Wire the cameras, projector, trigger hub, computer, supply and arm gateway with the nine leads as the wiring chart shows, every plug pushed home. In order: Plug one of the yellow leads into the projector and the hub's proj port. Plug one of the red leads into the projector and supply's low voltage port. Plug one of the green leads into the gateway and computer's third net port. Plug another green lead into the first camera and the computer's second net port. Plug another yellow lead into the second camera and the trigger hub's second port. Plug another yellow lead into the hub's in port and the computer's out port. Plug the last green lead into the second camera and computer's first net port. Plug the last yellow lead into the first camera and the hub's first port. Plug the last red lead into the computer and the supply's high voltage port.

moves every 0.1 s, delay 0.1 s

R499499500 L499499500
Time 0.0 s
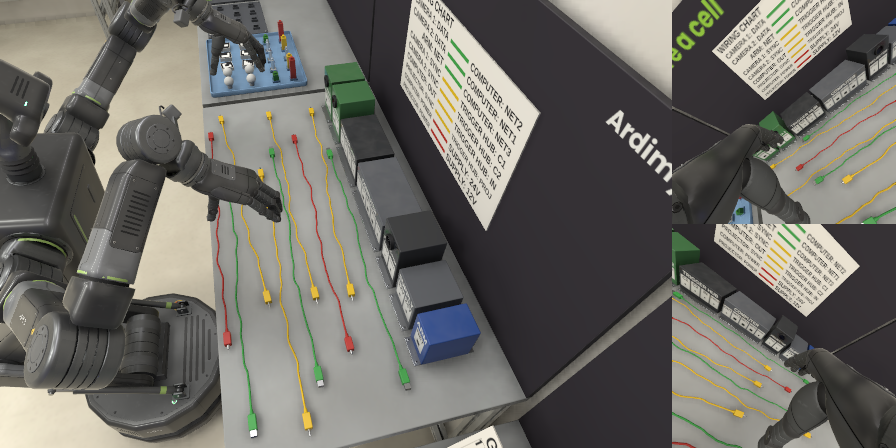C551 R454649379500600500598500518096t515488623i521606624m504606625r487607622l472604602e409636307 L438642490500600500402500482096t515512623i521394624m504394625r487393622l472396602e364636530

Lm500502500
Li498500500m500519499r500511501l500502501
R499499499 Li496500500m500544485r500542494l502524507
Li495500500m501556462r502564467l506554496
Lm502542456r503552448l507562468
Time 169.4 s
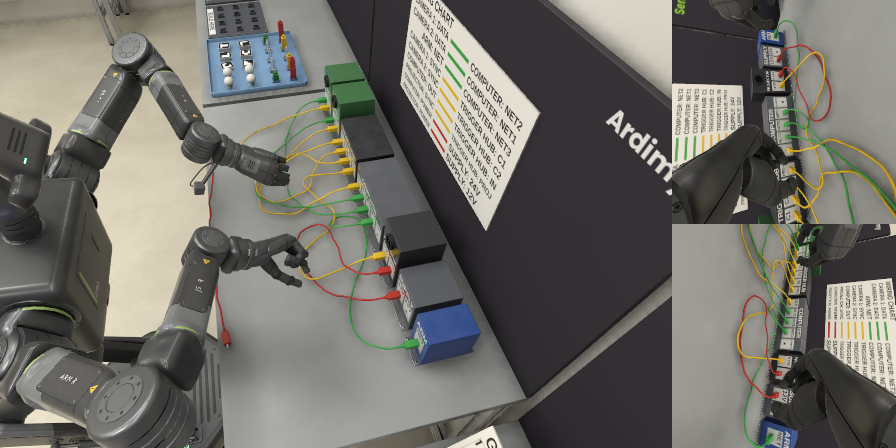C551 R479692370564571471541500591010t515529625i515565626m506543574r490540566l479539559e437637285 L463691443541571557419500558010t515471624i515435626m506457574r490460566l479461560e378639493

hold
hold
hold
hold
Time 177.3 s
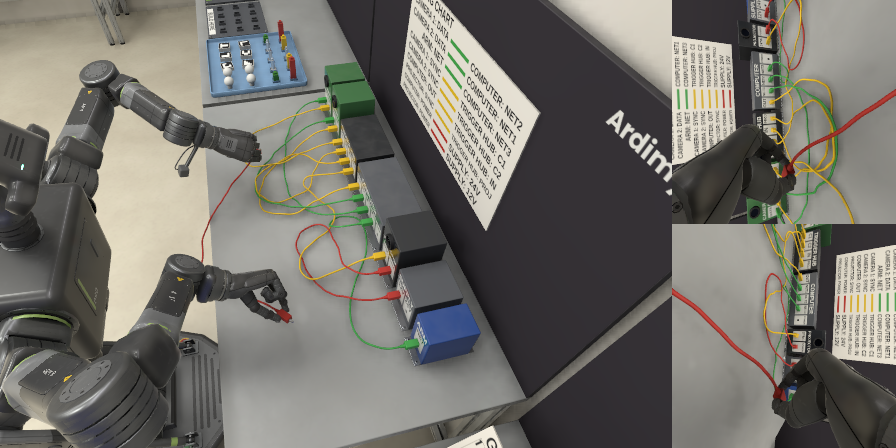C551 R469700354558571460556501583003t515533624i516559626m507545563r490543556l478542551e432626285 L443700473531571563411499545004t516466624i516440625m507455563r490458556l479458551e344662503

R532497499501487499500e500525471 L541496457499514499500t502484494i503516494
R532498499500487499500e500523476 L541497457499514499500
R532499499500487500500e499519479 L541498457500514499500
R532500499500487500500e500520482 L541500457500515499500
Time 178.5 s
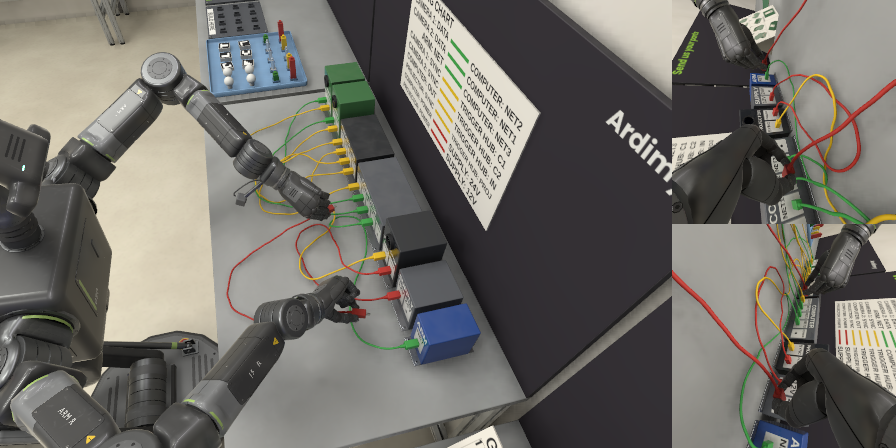C551 R508703355570572496505501600003t515533624i516559626m507545563r490543556l478542551e435646269 L492703424561571535451499587003t516466624i517441625m507455563r490457556l479458551e396644481

R527508501500485499500e513535503 L533509476500517499500e526503474
R525510502500485499500e514543505 L530509481500516499500e525517482
R523511502500485500500e513545508 L529509484499515499500e523537491
R521511502500488500500 L525511489499511499500e519545495
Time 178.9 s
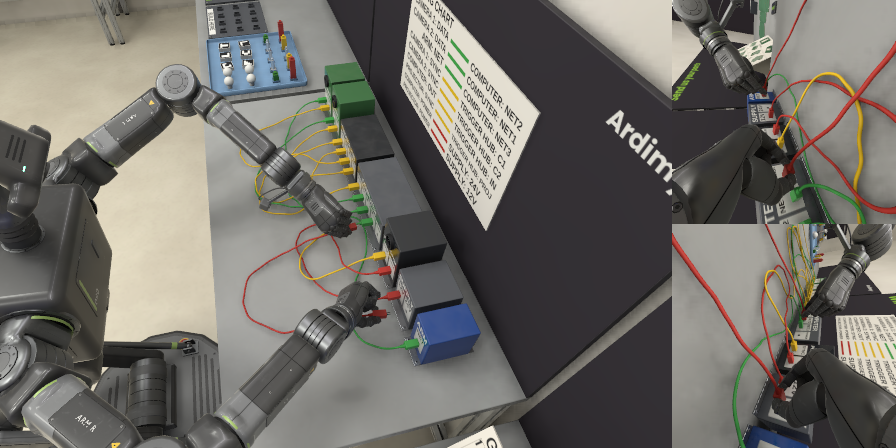C551 R519707356569571510486500599003t515533624i516559626m507545563r490543556l478542551e439657270 L506706414567571521470499595003t516466624i517441625m507455563r490457556l479458551e406645471

R518513504 L521514493e516540493
R512509503500498499500t502517495i503482493 L514510498500502499500e510523493
R505504502t502512497i502487496r500501499 Lt502485495e505511496
R500500500t501508498i501490497 Lt502490498i500510497
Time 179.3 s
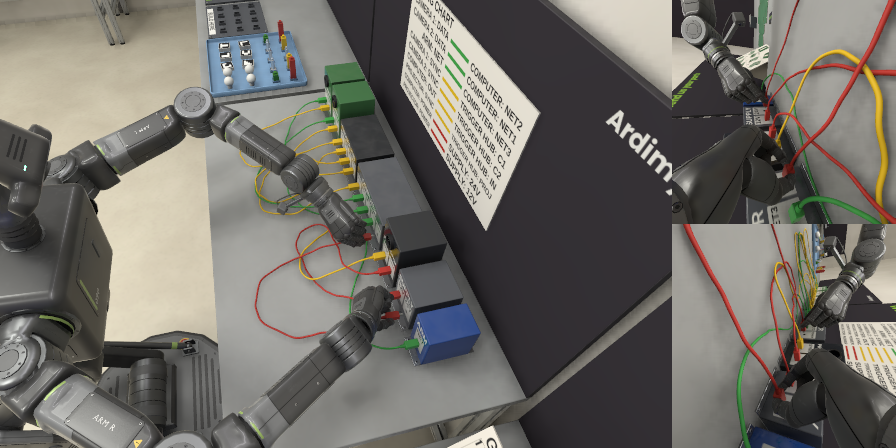C551 R526712357568572516478500598004t515533625i516559626m507545563r490543556l478542551e443667275 L514711411568571516478500597003t516466624i517441625m507455563r490457556l479458551e412659468

L498498500t502494498i500507498
Rm500500501r500499500l501500501
Lt501493498i501507498
hold
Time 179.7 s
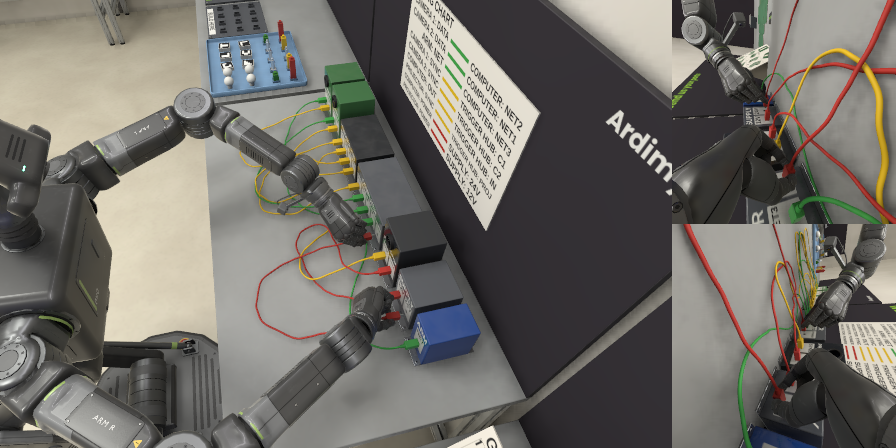C551 R526712357568571516478500598004t516533625i516559626m507545563r490543556l478542551e443668275 L513711411569571515478500597004t517467624i516440625m507455563r490457556l479458551e412660468

R498498501 L498499501
R498497502 L497498501
hold
R498498501
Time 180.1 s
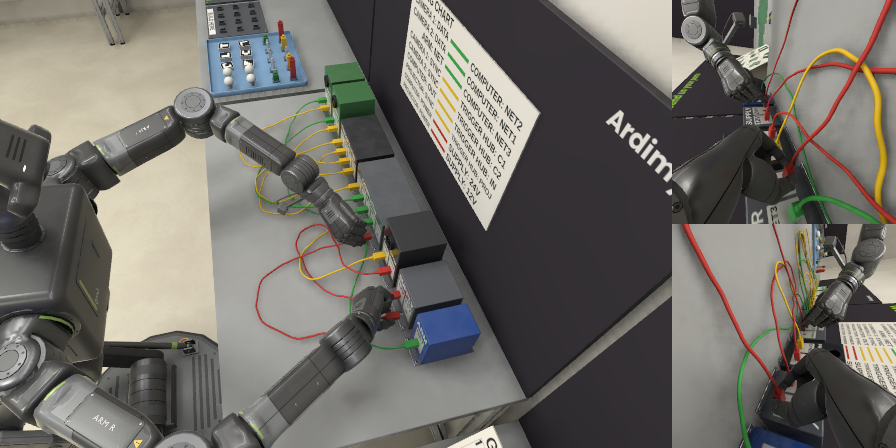C551 R526712357568571515478500598004t516533625i516559626m507545564r490543556l478542551e443668275 L513711411569571515478500597004t517467624i516440625m507455563r490457556l479458551e412660468

hold
hold
L499499500500501500500
R500497501500499499500 L500498501500503501500
R502496502500498498500 L501497503500506501500t499493498m500500501r500500501
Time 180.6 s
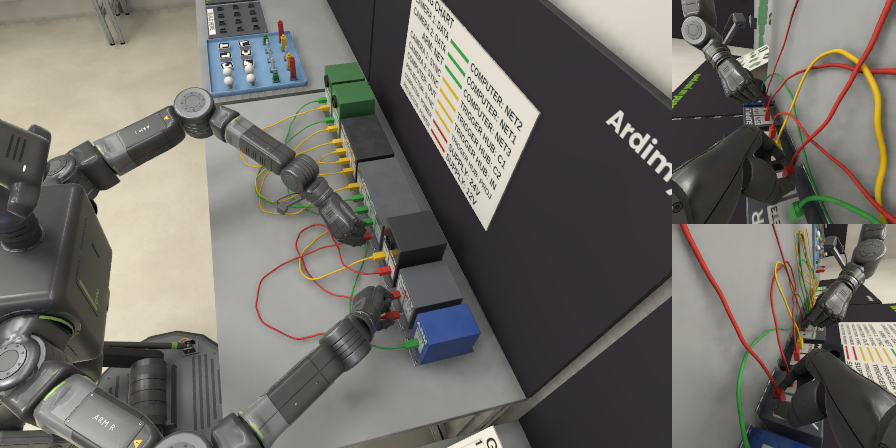C551 R525712357568571515478500598004t516533625i516559626m507545564r490543556l478542551e443667275 L513711411569571515478500598004t517467624i516440625m507455563r490457556l479458551e412660468

R504496503 L504498504500505501500
R506498503 L505499503
R505499502 L505499501
R503499501 L504498501
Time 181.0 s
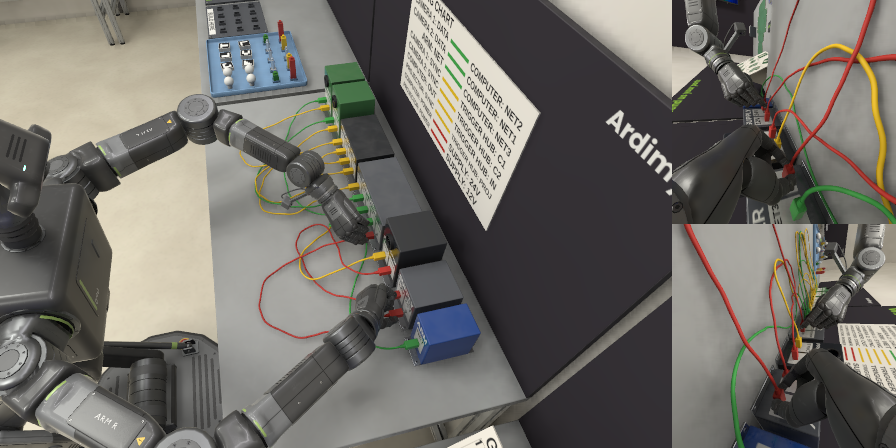C551 R528711358569570517476500597004t516533625i516559626m507545564r490543556l478542551e444668276 L515711412568572511484500599004t516467624i516440626m507455564r490457557l479458551e413664468

Rt501510497i502489496 Lt500492498i501508498
Rt501512497i502487496 Lt500490497i502510497r500500499
R502499500t501514496i502486495m500500499 Lt500489497i502512496m500500499
Rt501516495i502485494r500501500 Lt500487496i502514495
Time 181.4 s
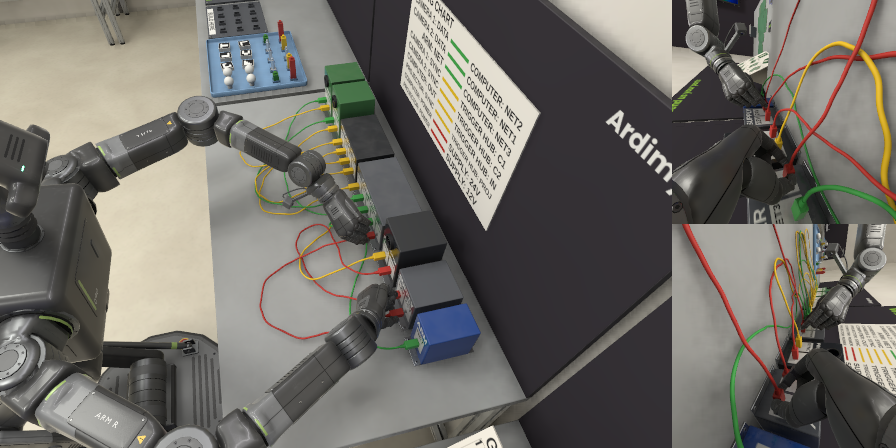C551 R528711358569570517476500597004t516532625i516558626m507545564r490543556l478542551e444669277 L516711412568572511484500599004t517466624i516440626m507455564r490457557l479458551e413665468

R501498500t501517494i503483493 Lt500486495i502515494
Rt502522492i504479491 Lt500481493i503519492
R502498499500498500500t503532486i506470485m500500501 L501500503500504499500t502471487i506528486m500500501
R502498498500496500500t504535484i507466482 L501499505500508499500t502468485i506531484
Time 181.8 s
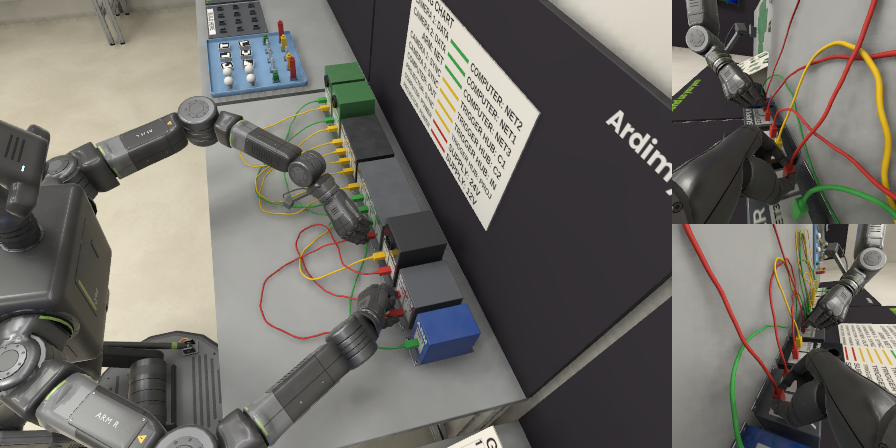C551 R528711358569570517476500597003t516533625i517558626m507545563r490543556l478542551e444669277 L516711412568572511484500599003t517466624i516441625m507455563r490457556l479458551e414665467

R503498499500495500500i506466481 L502499506500507500500i506532484m499500500
R504499500500496499500m500500499 L503499505500504500500m500500499
R506498500500497499500 L505499503500502500500i506532483
R507499499501497499500 L506500504500502500500
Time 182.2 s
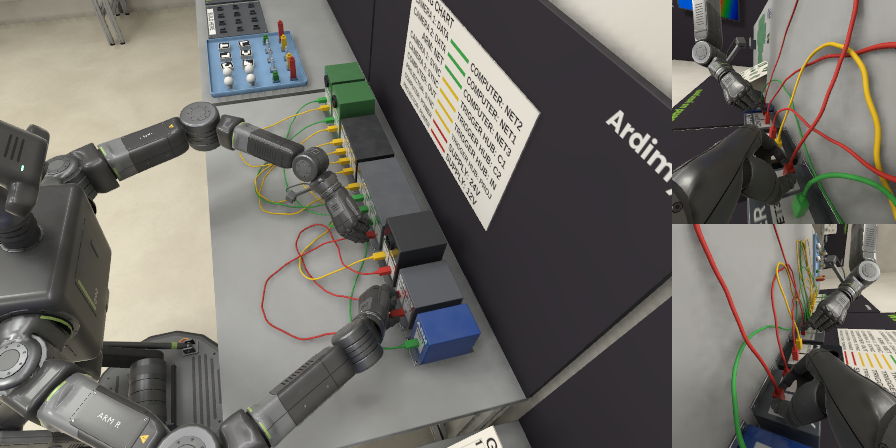C551 R528711358568570521470500595003t517534625i516558625m507545563r490543556l478542551e445671278 L516710413569572505492500600002t517465623i517441625m506455563r490457556l479458551e414669468

R508499500501497500500 L507499504500502499500
R508500500500498500500 L507500505500502499500
R508499500500498499500 L507500505
R508499500 L508501505500501499500
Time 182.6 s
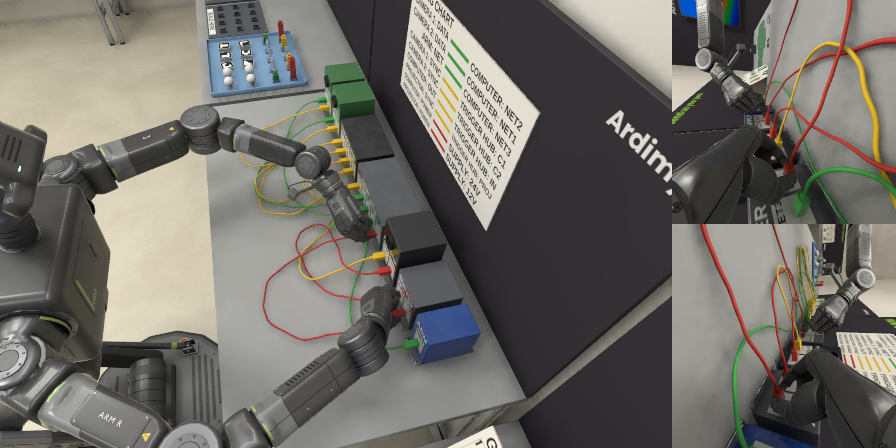C551 R529710358566571524466500594003t518534625i516558625m507545562r490543556l478542551e446673280 L517710413569572503496500600002t518465623i516441625m507455563r490457556l479458551e414671467

R509500500 L508501505
R510500500500500499500 L509501505
R510500500 L510501505
R511500501t501535483r500500499l500500499 L510501505
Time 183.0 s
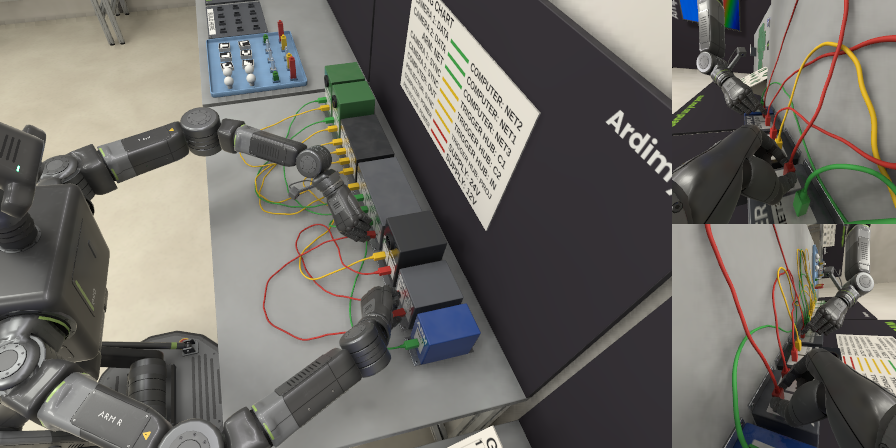C551 R529710358566571525464500593003t519534624i516558625m507545562r490543556l478542551e446673281 L517710413569572502497500600002t518465623i516441625m507455562r490457556l479458551e415672466

L511501505
R511501501
R511501501 L511502505
R512501502 L511502505
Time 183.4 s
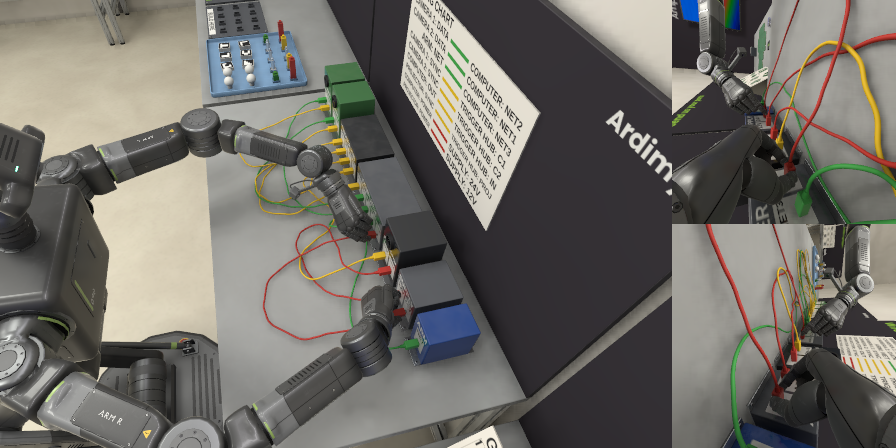C551 R530710358566571526464500593002t520534624i516558626m507545562r490543556l478542550e446673282 L517710413569572502497501600002t520464623i516441625m507455562r490457556l479458551e415672465

hold
hold
hold
R510503500 L510503506
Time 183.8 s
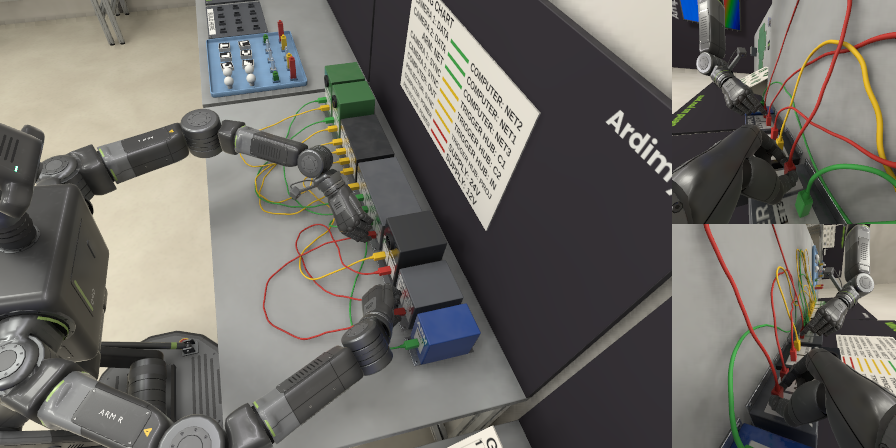C551 R530710359566571526464500593002t522535624i516558626m507545562r490543556l478542550e447673283 L517710413569572501497501600001t521464623i516441625m507455562r490457556l479458551e416672465

R510504499 L510504507
hold
R511504499 L510504507
L508504506
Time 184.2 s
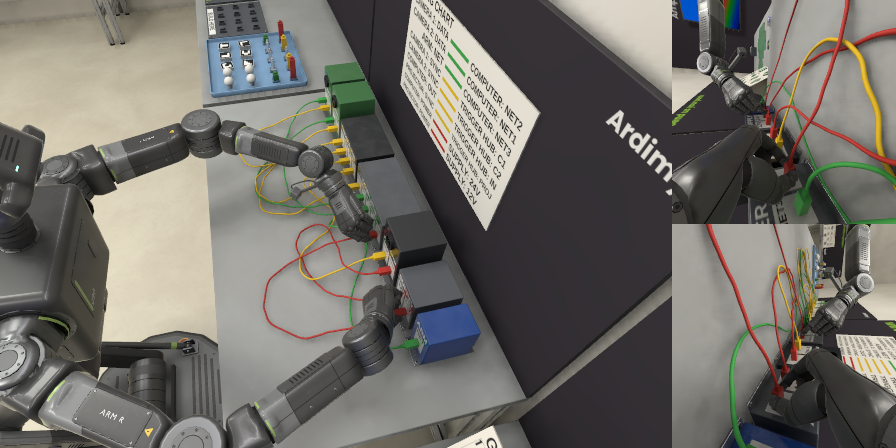C551 R531710359566570526464500593002t521535624i516558626m507545562r490543556l478542550e447674283 L518710413569572502497501600001t520464623i516440625m507455562r490457556l479458551e416673465

R507502498
hold
L507502506
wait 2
R502500499t499518494i503481493 L501501503501499500500t499485494i503518493
R497499500t500499500i500499500 L496500500t501500500i500501500e496492506
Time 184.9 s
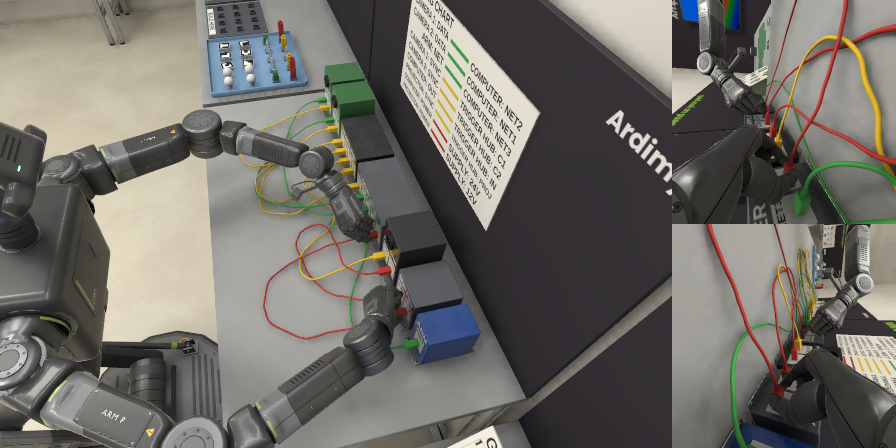C551 R531711359566570526464500593002t521535624i516559626m507545562r490543556l478542550e447674283 L518711413570572501497501600001t520464623i516440625m507455562r490457556l479458551e416673465

R496498500i500501500 L495499499t500501500i500499500
R495497499t500499500i500501500 L494498500t500501500i500499500
R493494498t500499499i500502499 L492495500t500501500i500499500
R489490497t500498499i500502499 L488489500t500502500i500498500
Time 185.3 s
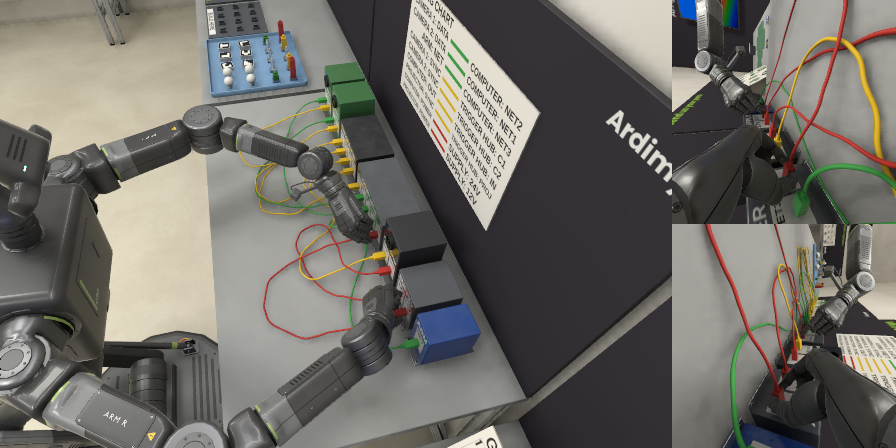C551 R530711359567570525465500594005t521533624i516561626m507545562r490543556l478542550e446673280 L518711413569572503496500600005t520466623i516437626m507455562r490457556l479458551e415671467

R482482493t498496500i500504500m500499504r500498504l501498502e493487485 L481481500i500499499
R475476490t496497501i500504500r500499504l501498505 L474476500i500499499
R468471486t495498501i499502500m500499508r500498507l500499504 L465471501t499502500m500500502r500502502l500501502
R463470483l500499506 L459469501t497502501m500502507r500501504l500501503
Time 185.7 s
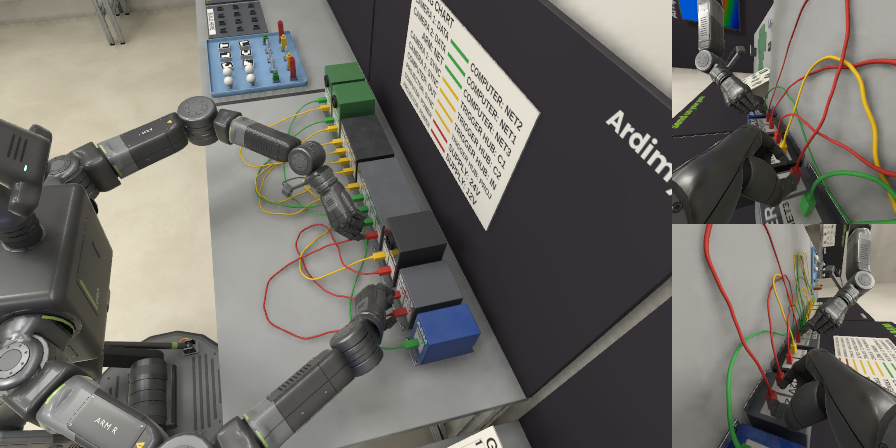C551 R525705356567570525465500594010t519529624i516565626m507544565r490542559l479540552e443669274 L512705413570572503496500600007t520468623i516436625m507455562r490457556l479458551e411666472

R459469479t498500500r500500503 L454468502t496502501m500502508r500503505l501503504e471475526
R457469478i500499500m499501503r500500502l501500504 L453470502499501501500t497502501m500500504r500501506l500501505e470477524
R457471477500499501500t499500500m499500502r500500502l501500502 L452472503t498501500m500500502e468478523
R457473477m500500502e471492470 L451473504t499501500m500500502r500499503l500500503
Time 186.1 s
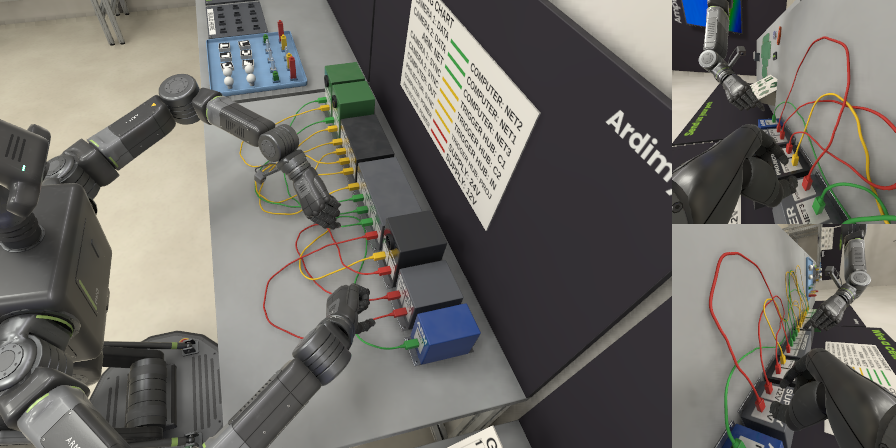C551 R510694349567570525465500594011t516529625i515565625m507543571r490541563l478539558e433664261 L495694413570572503496500600009t516470624i516435625m507457570r490460562l479461556e400657481

R458475477m500500502r500500502e470493472 L451475504m500501504r500500502
R459476478r500499501 L454476503m499500502r500500502l500500502
R465479481 L461480503m499500502l500500501
R473485486500499500500 L470484502m500499502
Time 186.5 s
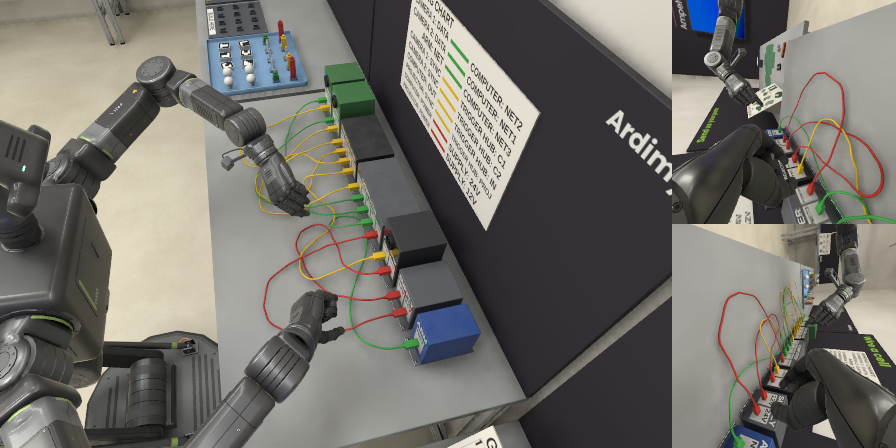C551 R494684340567570525465500594011t515529625i515565625m506543574r490541566l479539559e422661250 L477684415570572502497500600010t515471624i516435625m507457572r490460565l478461559e387650489

R485491492 L483490502m500499502
R494496497 L493496501
hold
hold
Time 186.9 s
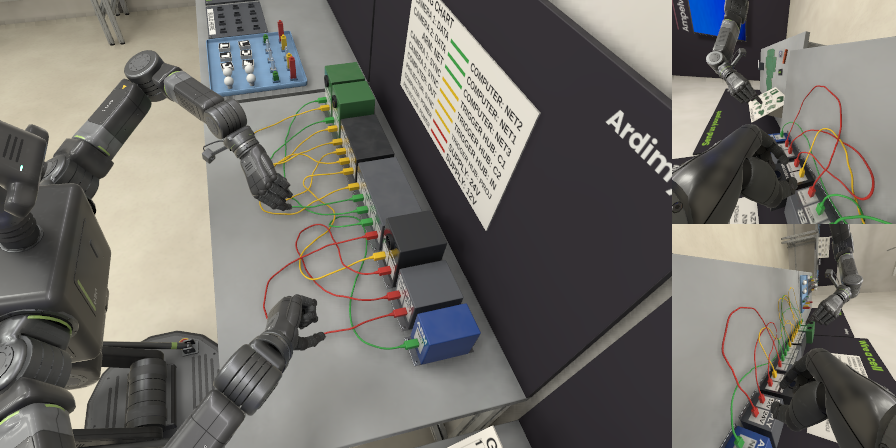C551 R487681336567570526464500593011t515529625i515565625m506544574r490540566l479539559e416662246 L469680415569572502497501600010t515471624i516435625m506457574r490460566l478461559e382649492

hold
hold
R498499500
hold
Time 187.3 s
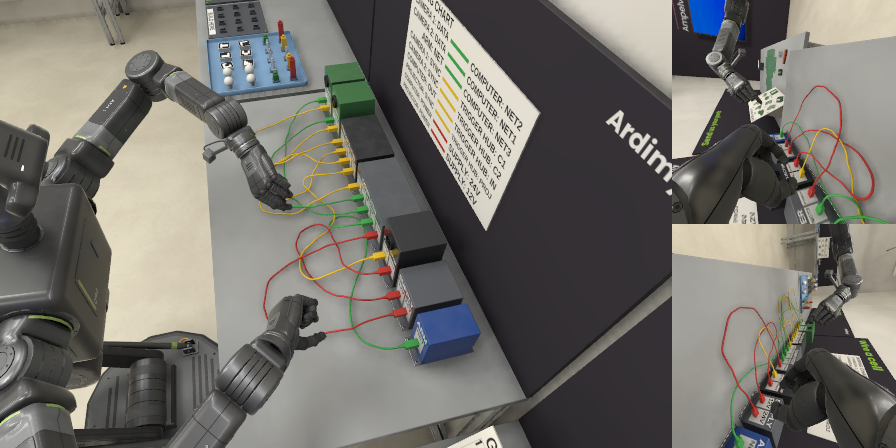C551 R487681336567570526464500593011t515529625i515565625m506544574r490540566l479539559e416662246 L470681415569572502497500600010t515471624i516435625m506456574r490460566l478461559e382649492

hold
hold
hold
hold
